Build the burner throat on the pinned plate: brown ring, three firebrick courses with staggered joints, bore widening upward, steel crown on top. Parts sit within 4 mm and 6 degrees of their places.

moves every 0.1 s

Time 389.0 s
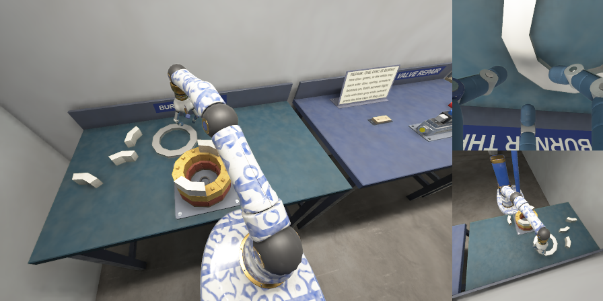C551 R451646415493599512402491517051t500467647i529517646m471517647e497580338

hold
hold
hold
B500502500
B500508500
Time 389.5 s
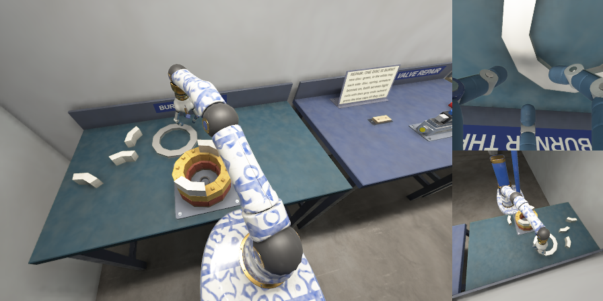C551 R451646415492599512402490517051t500467647i529517646m471517647e498580338

B500517500
B500525500
R499500500 B500532500
B500538500
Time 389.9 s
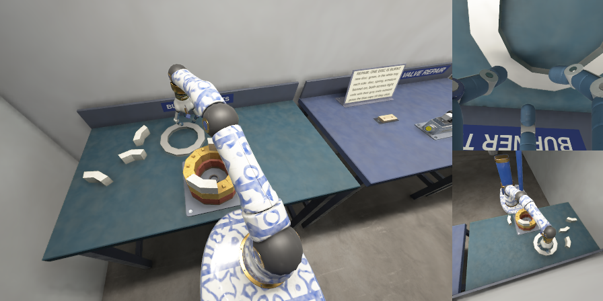C551 R451646415492599512402490517051t500467647i529517646m471517647e499580338

B499543500
B499546500
B500549500
B500551501
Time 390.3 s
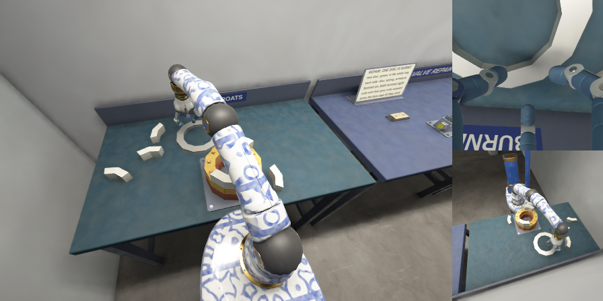C551 R451646415492599512402490517051t500467647i529517646m471517647e500580338

B500552501
B499552500
B499550500
B500546500
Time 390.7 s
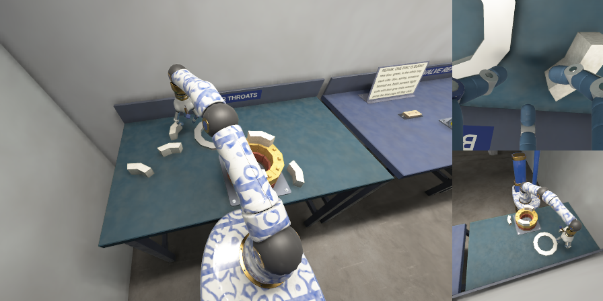C551 R451646415492599512402490517051t500467647i529517646m471517647e500580339

B500541500
B500536500
B500530500
B500523500
